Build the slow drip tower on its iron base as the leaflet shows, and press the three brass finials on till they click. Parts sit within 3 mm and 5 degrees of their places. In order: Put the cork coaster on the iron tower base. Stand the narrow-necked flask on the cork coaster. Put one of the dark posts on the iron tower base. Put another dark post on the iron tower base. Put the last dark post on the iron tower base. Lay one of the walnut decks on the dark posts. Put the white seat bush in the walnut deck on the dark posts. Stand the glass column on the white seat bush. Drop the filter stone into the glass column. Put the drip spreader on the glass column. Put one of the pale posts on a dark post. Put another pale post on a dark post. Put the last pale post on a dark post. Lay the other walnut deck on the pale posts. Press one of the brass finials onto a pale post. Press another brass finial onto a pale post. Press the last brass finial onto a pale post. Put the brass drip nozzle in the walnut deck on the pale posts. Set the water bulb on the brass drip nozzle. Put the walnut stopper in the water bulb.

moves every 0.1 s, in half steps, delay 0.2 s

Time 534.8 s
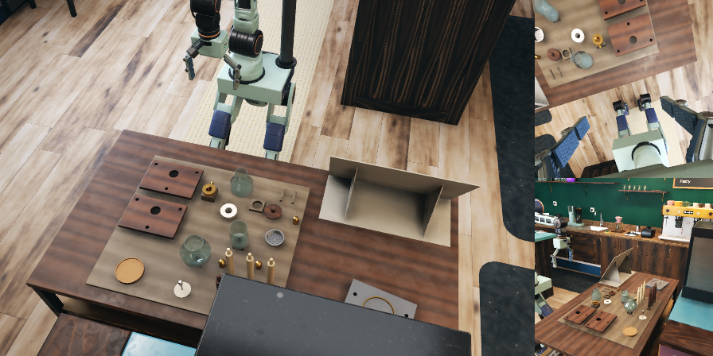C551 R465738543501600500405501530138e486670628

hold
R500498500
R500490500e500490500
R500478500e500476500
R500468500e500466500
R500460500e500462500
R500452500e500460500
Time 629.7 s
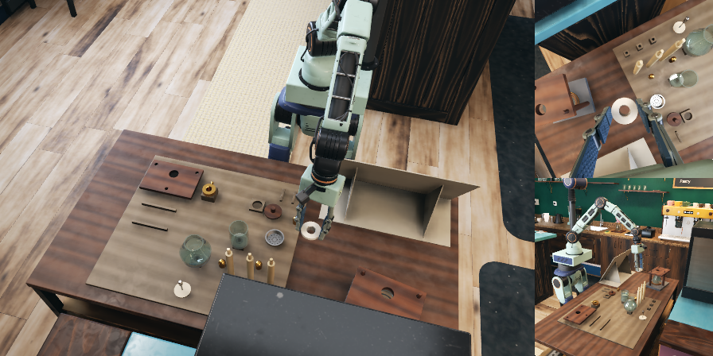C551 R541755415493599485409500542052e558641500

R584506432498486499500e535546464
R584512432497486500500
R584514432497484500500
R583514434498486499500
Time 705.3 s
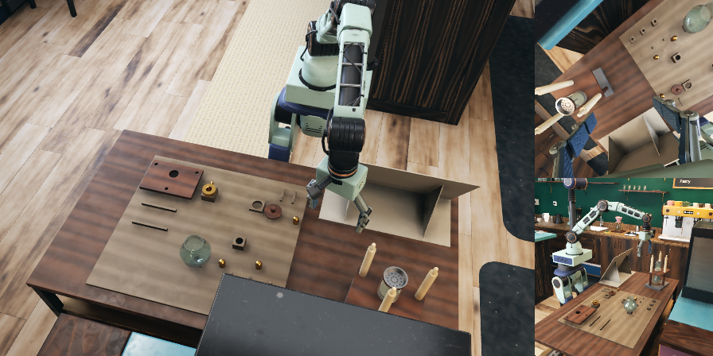C551 R543731415510600501421507561130e552642498

R417516562506522492500e471482521
R416518561506522492500
R415522562506522492500
R415524562506522492500
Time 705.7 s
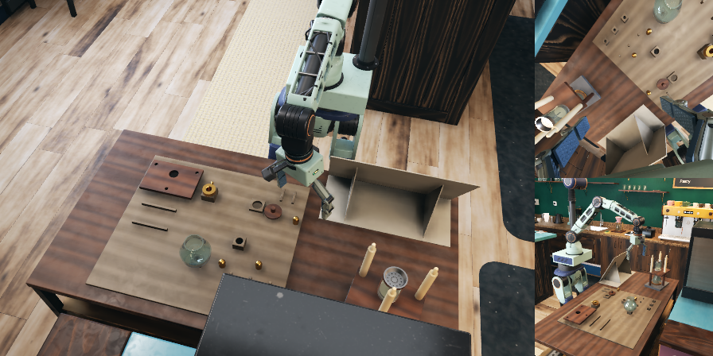C551 R525735428517599502434510574138e544638504

R416524563506522492500
R417526562506522492500
R416530563506522492500
R419532560506522492500
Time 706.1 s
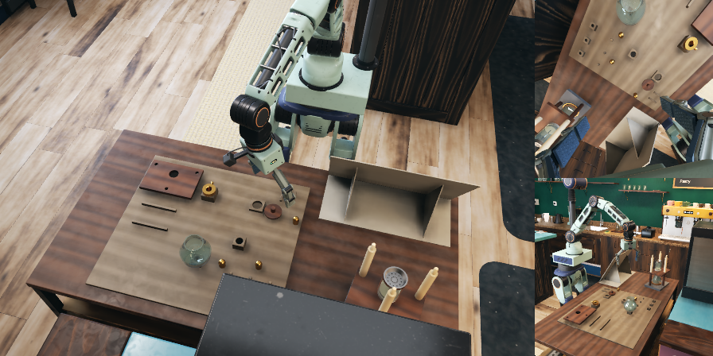C551 R508740440523597502446511584138e537637506

R419534560506522492500
R417536562506522492500
R419538560504522491500
R421538557504524491500
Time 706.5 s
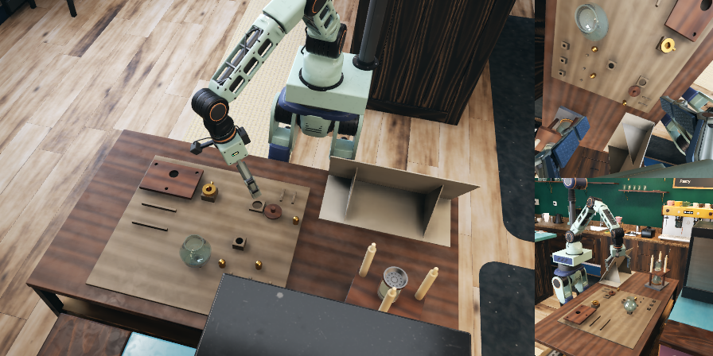C551 R488748455531595501464510593138e524641507

R420542558506524492500
R420544558506522492500
R424544556506522492500e441544497
R422546558505522493500e438550501
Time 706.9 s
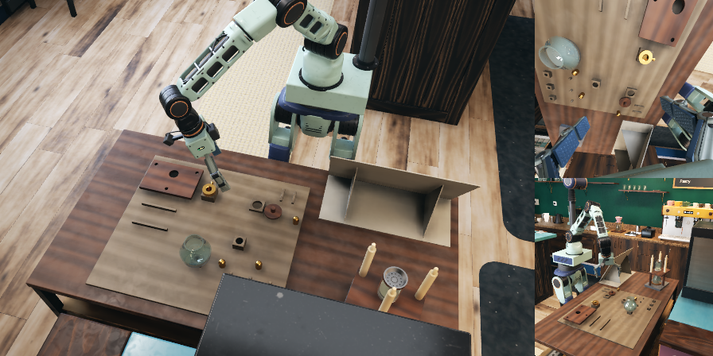C551 R470757468538593499482509598138e510648507

R424546556505522493500
R424546556506522492500
R422548558504524491500
R424548556503522492500
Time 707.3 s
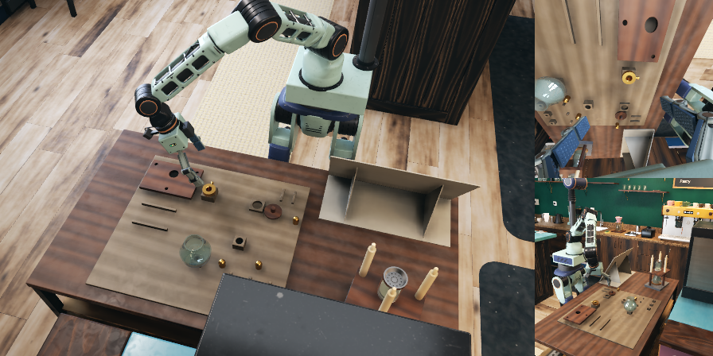C551 R452767481543590495500505600138e494661508

R426548556505522493500
R428550554505524493500
R431554549505522493500
R445562540503516495500
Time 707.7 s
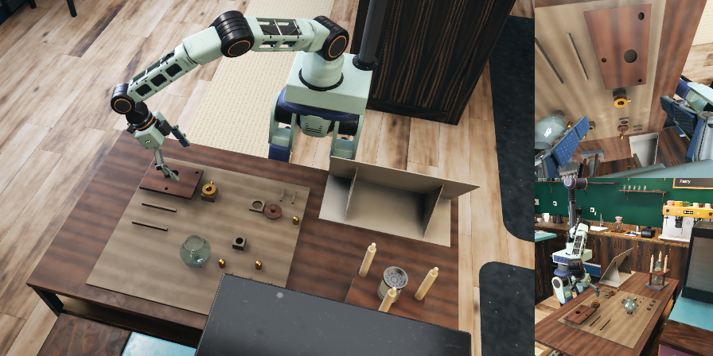C551 R435778493548587490518501598138e479678515

R464568526502510497500
R484552513
R495536504
R498516499
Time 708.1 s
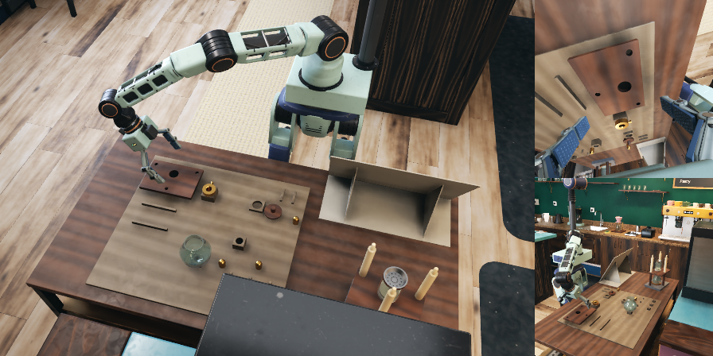C551 R427791500551585488526498597138e470695522

hold
hold
hold
hold
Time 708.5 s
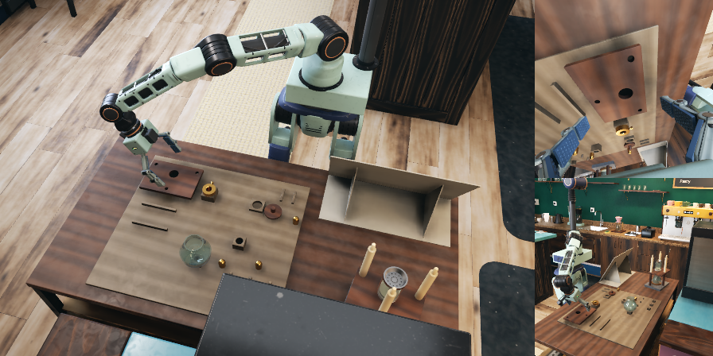C551 R427793500550586488526499597138e470696522

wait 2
R496508495497500500500
R495516489496502502500
R497532493496502502500
R501546496
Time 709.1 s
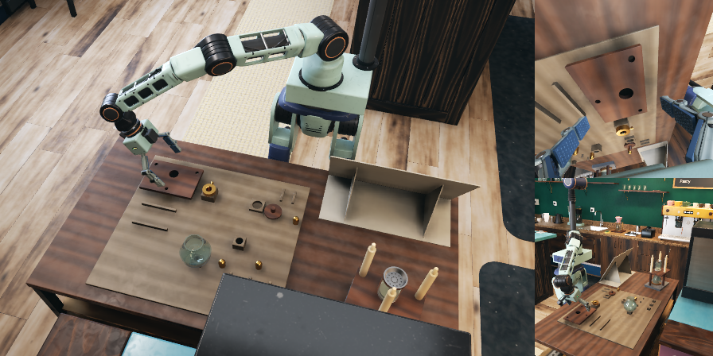C551 R426794499550586487526500597138e470697523

R498546499
R498536499
R500526500
R500518500
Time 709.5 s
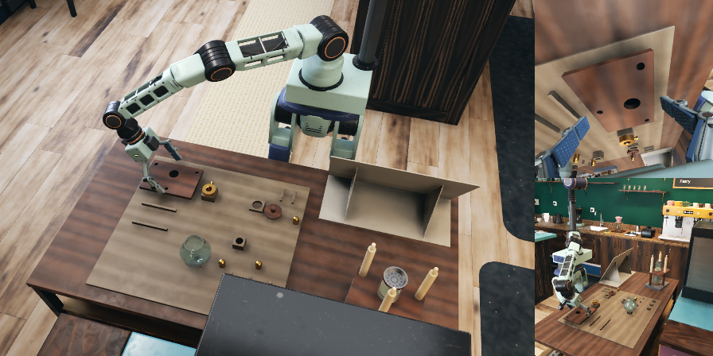C551 R426803498549586485527501596138e469705524

R500510500
hold
hold
R500500500500500500460
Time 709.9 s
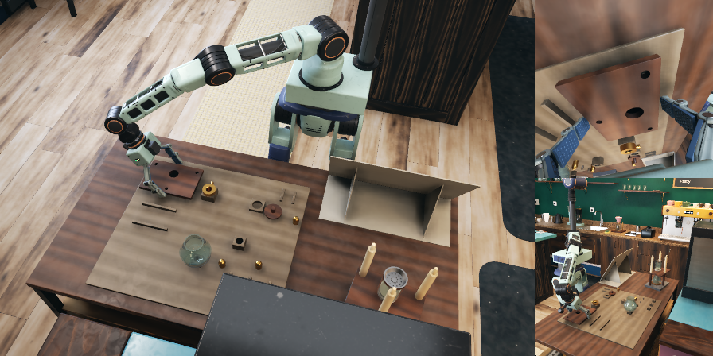C551 R426806498549586485527502596138e468707524

R500500500500500500460
R500500500500500500460
R500500500500500500460
R500500500500500500490
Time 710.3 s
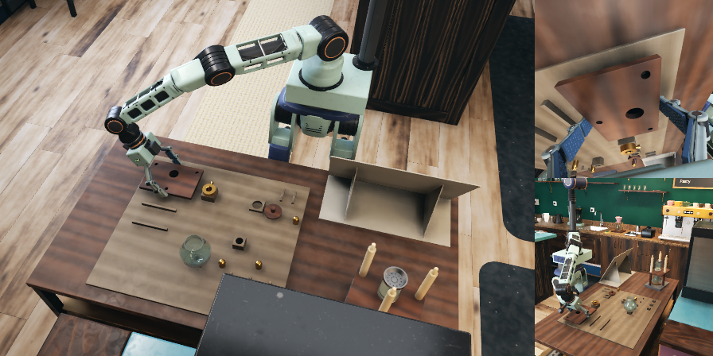C551 R426806498549586485527502596125e468707524

R500500500500500500490
R500500500500500500490
hold
hold
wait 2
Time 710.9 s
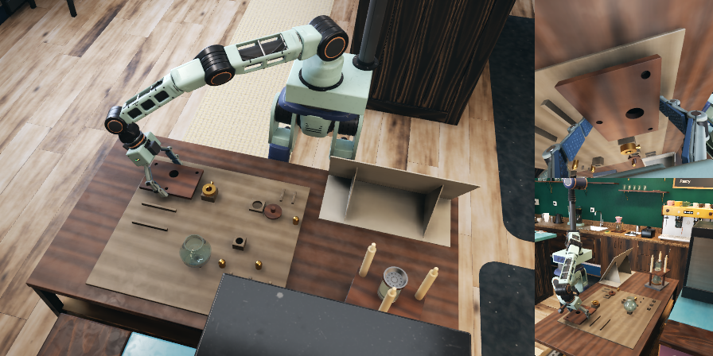C551 R426806498549586485527502596125e468706524

R503486500
R505472496
R514456488
R525448478
R544444465500502500500e533422460
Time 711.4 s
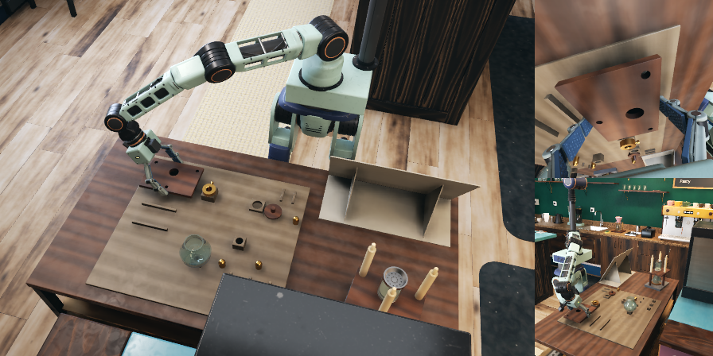C551 R427801497549586485527502596125e470700522

R562442453
R571440445501502498500
R572438443501502498500
R569440444501502498500
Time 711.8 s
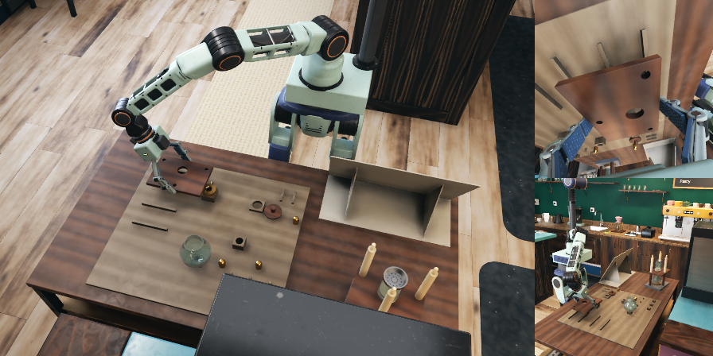C551 R440789487548586484528502596125e479681513

R572440443500502500500
R573440441500502500500
R574438440500502497500
R570440442500502497500
